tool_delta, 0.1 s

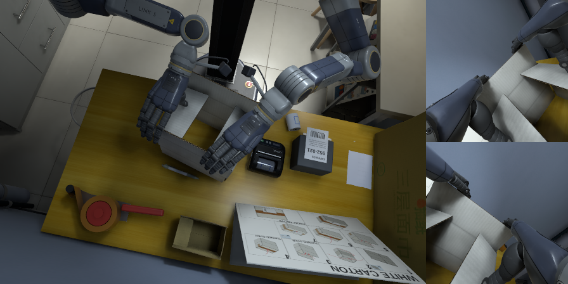R -72 661 255, -16 93 -34, -42 -37 -83, 96, tips 24 -33 111, 21 122 113, 4 123 115, -13 123 111, -29 119 91. L 78 665 185, -26 94 -23, 69 35 63, 96, tips 23 36 107, 21 -128 109, 4 -127 111, -12 -128 107, -29 -120 89. Base. Camera 1645, 7 95 29, 100 -7 0

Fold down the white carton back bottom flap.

R494496510492502492500t501501500i500501499m500501499r500501499l500500500 L494506509508502506500t498499500i500500500m500499500r500499499l499497496 B500500500
